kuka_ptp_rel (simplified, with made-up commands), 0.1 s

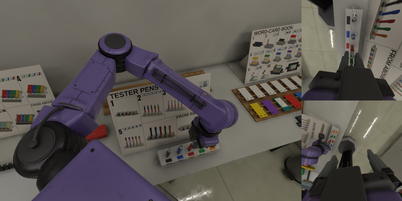R joints 170 40 42 112 -2 -107 80, 380 -188 416, 0 0 -100, 0 -100 0, 94. L joints 97 25 77 115 -58 -96 -108, 368 21 131, -3 4 -100, 72 69 0, 21. Torso joints 766. Base. Head 36 54. Camera 109 43 672, 48 35 -81, 59 -81 0

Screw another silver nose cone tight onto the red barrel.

R: PTP_REL {A1 -0.05, A2 0.11, A3 -0.01, A4 0.26, A5 -0.25, A6 0.25, A7 0.00}
L: PTP_REL {A1 1.52, A2 -0.21, A3 -1.61, A4 0.32, A5 -0.36, A6 2.13, A7 11.43}
SET_torso({t1 1.5})
